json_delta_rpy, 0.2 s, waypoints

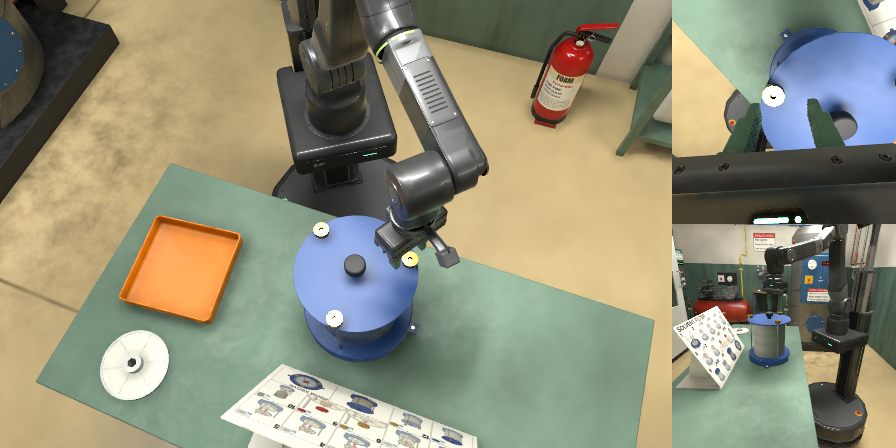R 556 35 301, 0 0 -100, 43 -90 0, 47. Base. Camera 917 -111 1170, -45 4 -89, 20 98 -6

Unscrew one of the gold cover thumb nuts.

{"arm": {"position": {"x": -9.5, "y": 10.6, "z": -22.4}, "rotation": {"roll": 0.0, "pitch": 0.1, "yaw": 1.3}}, "base": {"forward": 0.1, "left": -0.1, "turn_left": 0.0}}
